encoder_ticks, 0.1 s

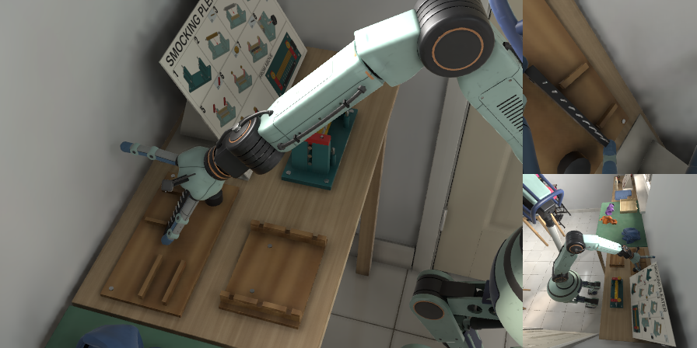R joints -18 21 99 -84 16 155, 652 149 53, 73 -1 -68, 32 -88 35, 142, tips 0 -95 140, 97 56 127, -65 37 146. Torso joints 81. Base. Camera 171 927 1051, 24 -64 -73, -95 -31 -4
1842,2282,3175,1087,2232,3813,142,0,-95,140,97,56,127,-65,37,146,81,0,0,2048

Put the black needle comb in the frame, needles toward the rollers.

1841,2260,3169,1237,2241,3661,142,0,-94,140,97,56,127,-64,36,147,81,0,0,2048
